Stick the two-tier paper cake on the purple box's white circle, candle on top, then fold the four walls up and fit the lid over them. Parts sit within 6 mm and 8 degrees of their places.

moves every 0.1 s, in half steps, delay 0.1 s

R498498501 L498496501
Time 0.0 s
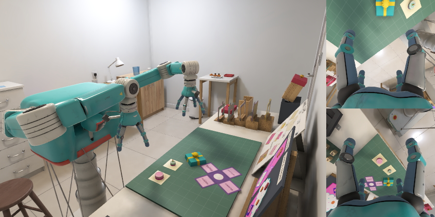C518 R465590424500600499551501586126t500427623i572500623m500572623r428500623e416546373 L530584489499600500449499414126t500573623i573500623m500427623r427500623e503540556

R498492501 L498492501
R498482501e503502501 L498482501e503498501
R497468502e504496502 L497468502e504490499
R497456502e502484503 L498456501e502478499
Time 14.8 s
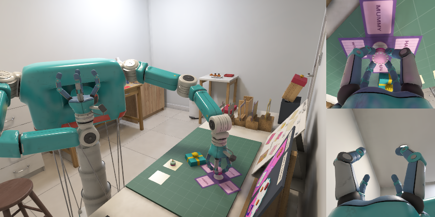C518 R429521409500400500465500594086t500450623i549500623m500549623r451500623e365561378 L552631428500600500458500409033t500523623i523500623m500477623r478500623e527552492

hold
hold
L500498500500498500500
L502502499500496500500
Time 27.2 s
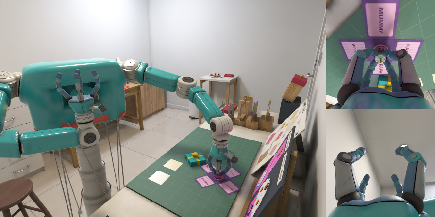C518 R429521409500400500465500594086t500450623i549500623m500550623r451500623e365561378 L553632427500600500461500408021t500517623i517500623m500483623r483500623e526553490

L503476493
L502460499
L498440501t500494497m501508497r508501497
L496422501
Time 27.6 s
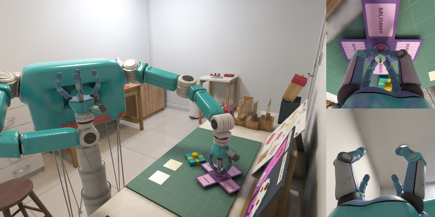C518 R429521409500400500465500594086t500450623i549500623m500550623r451500623e365561378 L553629426500600500461500408021t500517623i517500623m500483623r483500623e526551489

L490406500
L484394498
L479392497
L474392498
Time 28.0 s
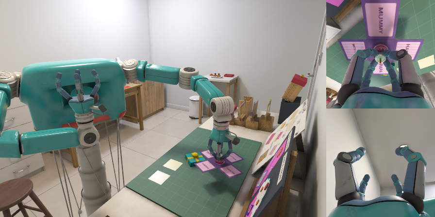C518 R429521409500400500465500594086t500450623i549500623m500549623r451500623e365561378 L552608425501600500461500408021t500517623i517500623m500482623r483500623e530540493

L471394496
L466396496
L462396497
L459396496
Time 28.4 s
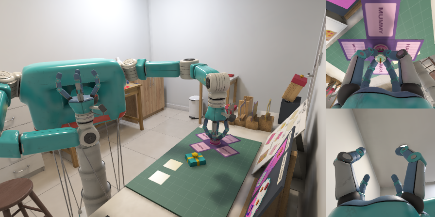C518 R429521409500400500465500594086t500450623i549500623m500549623r451500623e365561378 L546586424501600500461501408021t500517623i517500623m500482623r483500623e531530495

L456400496
L453400495
L452400497
L452400497
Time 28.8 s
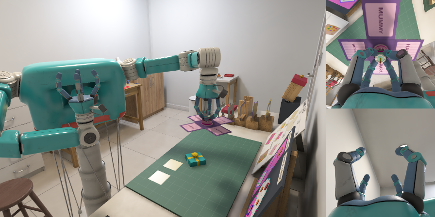C518 R429521409500400500465500594086t500450623i549500623m500549623r451500623e365561378 L537564423501600500461501408021t500517623i517500623m500482623r483500623e530520495

L452402497e484448487
L452402497e477428487
L452400497e470420491
L451400495498498501500e466424489
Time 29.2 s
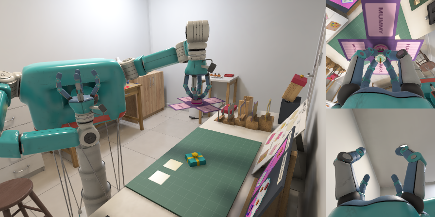C518 R429521409500400500465500594086t500450623i549500623m500549623r451500623e365561378 L528545422501600501461501408021t500517623i517500623m500482623r483500623e526508492

L446406495e463428489
L439410496e458430488
L429416495e454434485
L421424493e451438485
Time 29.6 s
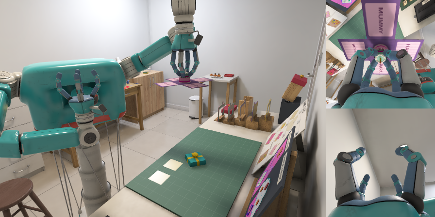C518 R429521409500400500465500594086t500450623i549500623m500550623r451500623e365561378 L515522421500600500462500408021t500517623i517500623m500482623r483500623e518492489

L412436492e450442483
R499498503 L407446491e452452482
R507498507 L401458490
R518498512 L396470489
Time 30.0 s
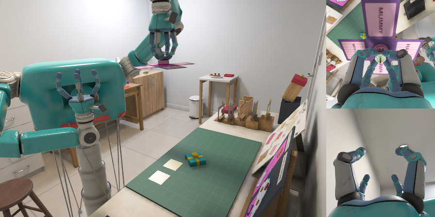C518 R429521409500400500465500594086t500450623i549500623m500550623r451500623e365561378 L496508419501600500462501408021t500517623i517500623m500482623r483500623e507479486

R527498515500498500500 L394482490
R531498517 L394492490
R525498515500498500500 L391498489
R516498509500496500500 L391500489e449482472
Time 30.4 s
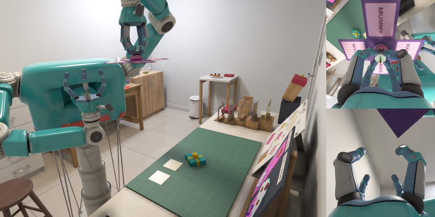C518 R433521411500400500465500594086t500450623i549500623m500549623r451500623e370562381 L476505417501600501462501408021t500517623i517500623m500482623r483500623e498475480

R508498504 L391500489e444482471
R503498505500498500500 L396502489e443488469
L408502490
L428500493
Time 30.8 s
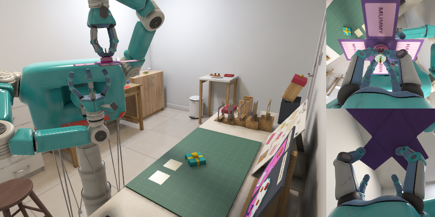C518 R437521413499400500463500593086t500450623i549500623m500549623r451500623e373562382 L450505414501600501462501408021t500517623i517500623m500482623r483500623e486471474

L449500496
L470498499
L484496498
L491498501
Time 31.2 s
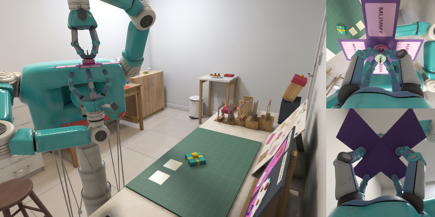C518 R437521413500400500463500593086t500450623i549500623m500550623r451500623e373562382 L439506413501600501462501408021t500517623i517500623m500482623r483500623e478471470

hold
hold
hold
hold
L499506503
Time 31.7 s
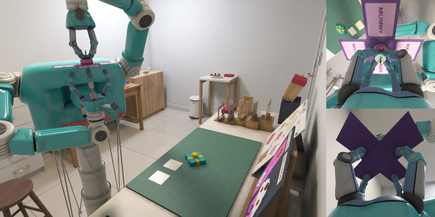C518 R437521413500400500463500593086t500450623i549500623m500549623r451500623e373562382 L437506412500600501462501408021t500517623i517500623m500482623r483500623e478471470

L499516506
L499524506
L499528503
L498530501
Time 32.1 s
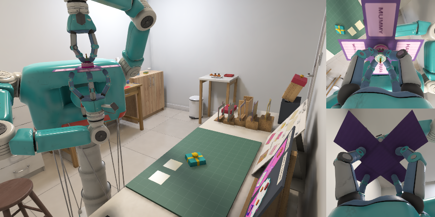C518 R437521413500400500463500593086t500450623i549500623m500550623r451500623e373562382 L437508413500600501462501408021t500517623i517500623m500482623r483500623e479471470

L498528501
R498494501500498500500 L499526503
L499522503
L498512501
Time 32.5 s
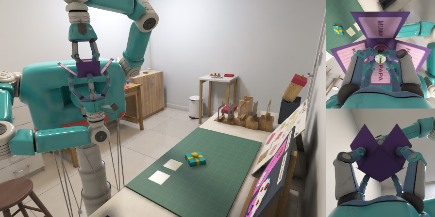C518 R437521412500400500462500593087t500450623i550500623m500550623r450500623e373562382 L437515413500600501462501408021t500517623i517500623m500482623r483500623e482473469

L498506501
Rt500501500
hold
hold
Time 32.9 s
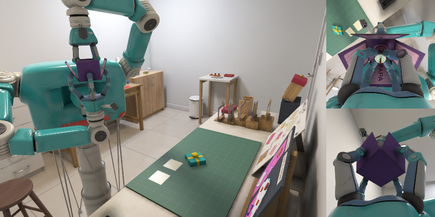C518 R437521412500400500462500592087t500450623i550500623m500550623r450500623e373562382 L437518413500600501462501408021t500517623i517500623m500482623r483500623e482473469

Ri499500501
Rr501500501 Lt500495498i493500497r507500497
Lt500498499i497500499m500503499r503500499
Lt500501500i501500500m500499500r499500500
Ri498500500 Lt500502500i502500500m500498500r498500500
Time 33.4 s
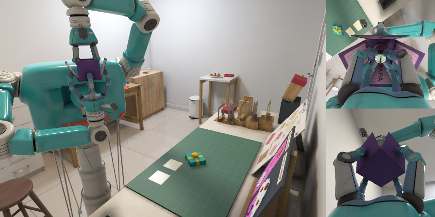C518 R437521412500400500462500592086t500450623i550500624m500550623r450500623e373562382 L437518413500600501462501408021t500517623i518500623m500482623r483500623e482473469

Lt500503500i503500500m500497500r497500500
Lt500504500i504500500m500496500r496500500
Lt500505500i506500500m500494500r494500500
R499498503r502500499 Li504500500m500496500
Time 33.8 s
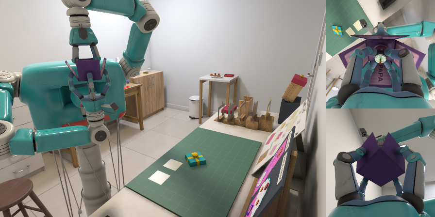C518 R437521412500400500462500592086t500450623i550500624m500550623r450500624e373562382 L437518413500600501462501408029t500521623i521500623m500479624r479500623e482473469

Ri499500499 Lr497500500
hold
hold
hold
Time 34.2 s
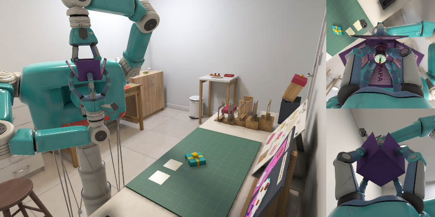C518 R437521413500400500462500592087t500450623i550500623m500550623r451500623e373562382 L437518413500600501462501408035t500524623i524500623m500476624r475500623e482473469

hold
L499488503
L499478503
L499464503
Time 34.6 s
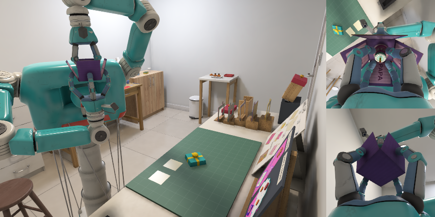C518 R437521412500400500462500592087t500450623i550500623m500550623r451500623e373562382 L437516413500600501462501408035t500524623i524500623m500476624r475500623e482473469

Rr500500501 L499456503
Ri499500501 L498450501
L497450502
Rr501500500 L498462504
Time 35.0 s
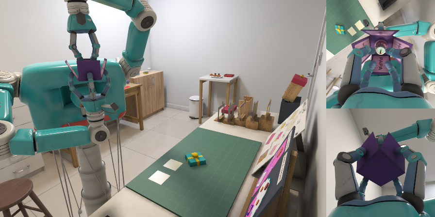C518 R437521413500400500462500592087t500450623i550500623m500550623r450500623e373562382 L437508413500600501462501408035t500524623i524500623m500476624r475500623e479471469

L499474503
L499486503
L498494501
Rr501500499
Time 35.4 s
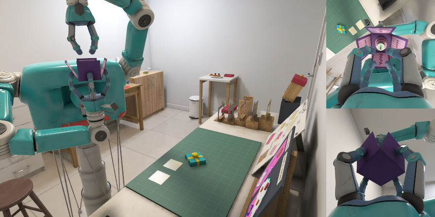C518 R437521413500400500462500592087t500450623i550500624m500550623r450500624e373562382 L437503413500600501462501408035t500524623i524500623m500476624r475500623e477470470

hold
Rt500505500i495500500m500495500r505500500
Rt500510500i494500500m500494500r506500500
hold
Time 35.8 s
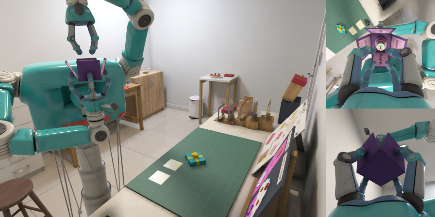C518 R437521413500400500462500592083t500452623i549500624m500549623r451500623e373562382 L437503413500600501462501408035t500524623i524500623m500476624r475500623e477470470

Rt500509499i494500500m500494500r506500500
Rt500509499i495500500m500494500r506500500
Rt500509499m500494500
Rt500508499m500494499
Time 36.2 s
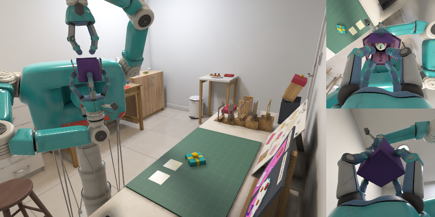C518 R437521413500400500462500592066t500463623i543500624m500543623r457500623e373562382 L437503413500600501462501408035t500524623i524500623m500476624r475500623e477470470

Ri500500499m500494499r501500500
Rt500499501i502500499m500495500r498500501
Rt500493501r496500500
Rt500489502i503500499r494500500
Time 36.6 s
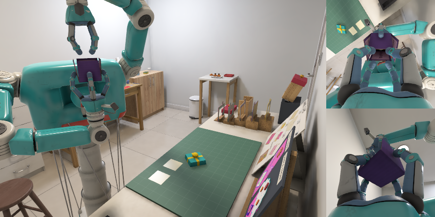C518 R437521413500400500462500592057t500467623i544500623m500538623r457500624e373562382 L437503413500600501462501408035t500524623i524500623m500476624r475500623e477470470

Rt500491501i503500500m500498501
Rt500497500m500499501r498500499
Rt500502500i500500501m500500501r502500500
Rt500505499i495500500m500499500r506500500
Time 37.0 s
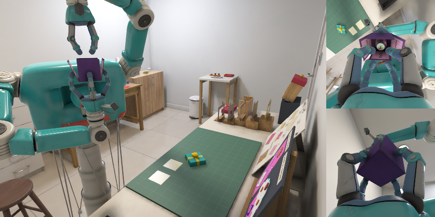C518 R437521413500400500462500592066t500458624i547500623m500537624r452500623e373562382 L437503413500600501462501408035t500524623i524500623m500476624r475500623e477470470

Rt500505499m500498499r506500500
Ri494500500m500499500r506500500
Rt500502500i494500500m500499499r506500500
Ri494500499r506500499
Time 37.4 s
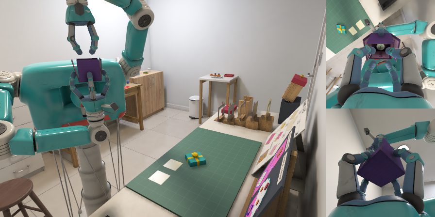C518 R437521413500400500462500592060t500463623i544500623m500536623r456500623e373562382 L437503413500600501462501408035t500524623i524500623m500476624r475500623e477470470

Ri494500499r506500499
Rr506500499
Ri496500500r504500500
Rr503500501
hold
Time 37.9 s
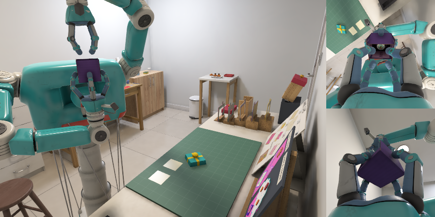C518 R437521413500400500462500592060t500463623i540500622m500536623r461500623e373562382 L437503413500600501462501408035t500524623i524500623m500476624r475500623e477470470

hold
Rm500500501r504500500 L514496510t500508501i508500500m500493500r493500500e512494514
L531496517t500516501i516500500m500484500r484500500
L550496527t500523500i523500500m500477500r477500500
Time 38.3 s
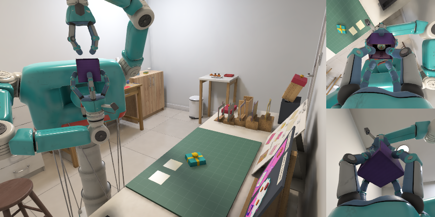C518 R437521412500400500462500592060t500463623i540500623m500536623r460500624e373562382 L438503413500600501462501408035t500524623i524500623m500475624r475500623e478470471

L565500535t500526500i527500500m500473500r473500500
L577506542i520500499m500480499
L586514545r488500499
L588524547500498500500i505500499
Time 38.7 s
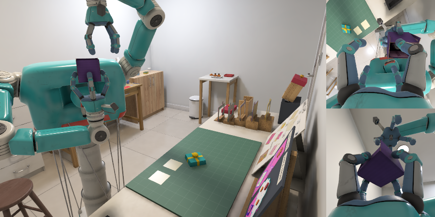C518 R437521412500400500462500592060t500463623i540500623m500537624r461500624e373562382 L450503419500600500462501408085t500550624i549500624m500452624r451500624e490470479

L585532546500494500500e568520560
L581544544500492500500e560522560
L577552542500490500500
L572562538500486500500
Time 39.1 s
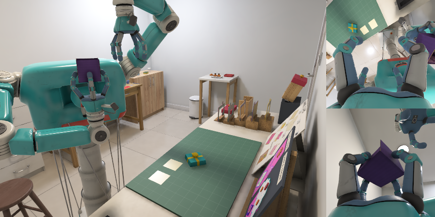C518 R437521413500400500462500592060t500463623i540500623m500537624r461500624e373562382 L471511430500600500465500406099t500556624i556500623m500444623r444500623e505475492

L567568534500484500500
L562574531500486500500
L557578531500486500500
L555580531500486500500e529534543
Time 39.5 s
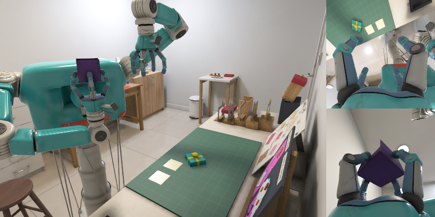C518 R437521412500400500462500592060t500463623i540500623m500537624r461500624e373562382 L484524436500600500474500403099t500556624i556500623m500444623r444500623e516483503

L554580529500484500500
L551580528500484500500
L552582527500486500500
L552582527500486500500
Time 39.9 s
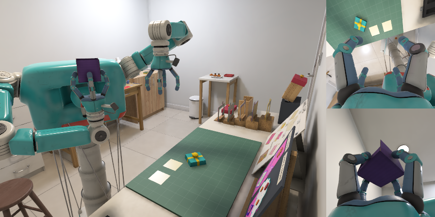C518 R437521413500400500462500592060t500463623i540500623m500537624r461500624e373562382 L498545443499600500487500401099t500556624i556500623m500444623r444500623e523491512

L554582529502486499500
L554582529499486498500
L551582528499484498500e512528528
L551584528500484500500e509522523
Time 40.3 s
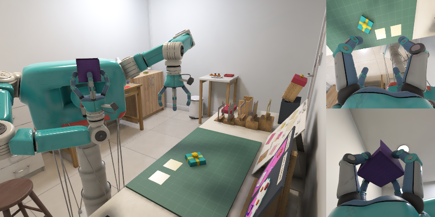C518 R437521412500400500462500592060t500463623i540500623m500537624r461500624e373562382 L510563449500600500497500400099t500556624i556500623m500444623r444500623e527499519

L550584527500486500500e510528518
L548586525500486500500e511532512
L546586525500486500500
L542588522499484498500
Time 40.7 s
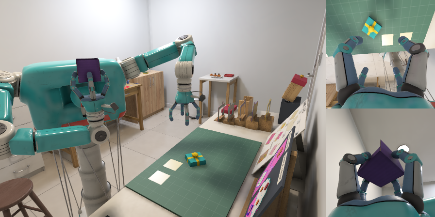C518 R437521413500400500462500592060t500463623i540500623m500537624r461500624e373562382 L519580454499600500508500400099t500557624i556500623m500444623r444500623e529505523

L538590520499484498500
L531594517500486500500
L523594513500488500500
L516582509499492498500
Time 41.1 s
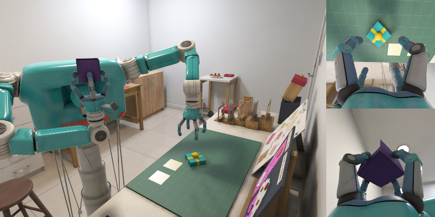C518 R437521413500400500462500592060t500463623i540500623m500537624r461500624e373562382 L529600458499600500519500402099t500557624i556500623m500444623r444500623e531513522

L508566504499496498500e506526477
L502544503e504518481
L499526503500498500500e502512489
L500512500e501506494
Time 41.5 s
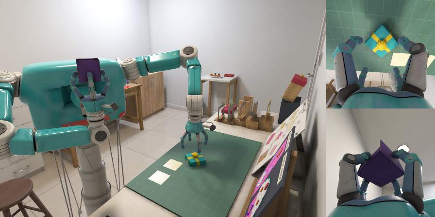C518 R437521413500400500462500592060t500463623i540500623m500537624r461500624e373562382 L532618460500600500524500403099t500557624i556500623m500444623r444500623e533519517

L498504501e501504497
L498500501e500498500
hold
hold
